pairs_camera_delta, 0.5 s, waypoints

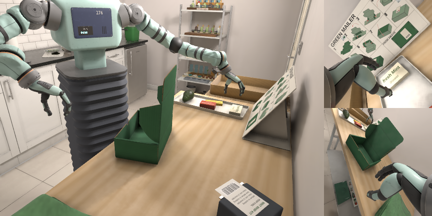R -341 13 738, 3 91 41, 100 -5 4, 40, tips 13 13 104, 18 65 105, 4 66 105. L 386 -82 1222, 2 92 39, -91 -15 39, 67, tips 13 1 104, 18 -79 105, 3 -79 105. Base. Camera 528, 2 -91 -41

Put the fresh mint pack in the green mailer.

R: position x=+0 y=+0 z=+0 rotation rx=+0.0 ry=+0.0 rz=-0.1 grip=+1 thumb thumb_x=+0 thumb_y=+0 thumb_z=+0 index index_x=+0 index_y=-1 index_z=+0 middle middle_x=+0 middle_y=+0 middle_z=+0 | L: position x=+26 y=+56 z=+22 rotation rx=-0.2 ry=+0.4 rz=-0.3 thumb thumb_x=+0 thumb_y=-1 thumb_z=+0 index index_x=+0 index_y=+0 index_z=+0 middle middle_x=+0 middle_y=+0 middle_z=+0 | base forward=+0 left=+0 turn_left=+0.0
